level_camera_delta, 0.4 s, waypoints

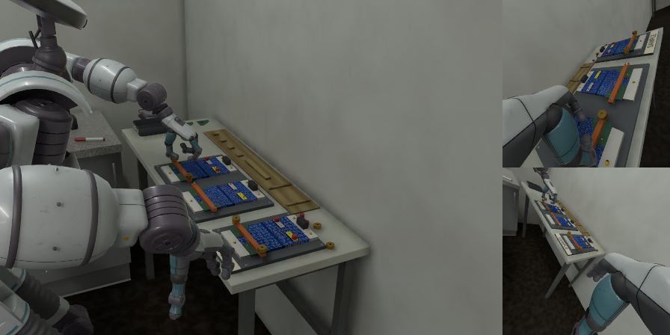R -88 629 791, 0 100 1, 51 -1 86, 119, tips 21 -14 152, 30 130 154, 6 130 155. L -228 758 1676, 0 100 0, -98 0 20, 17, tips 24 -32 133, 25 -84 135, 9 -54 92. Base. Camera 824, 1 42 91, 100 -2 0

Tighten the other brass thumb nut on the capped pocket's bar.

R500500500t500500500i500500500m500500500 L483501534500449500500t500500500i500500500m500500500 B500500500
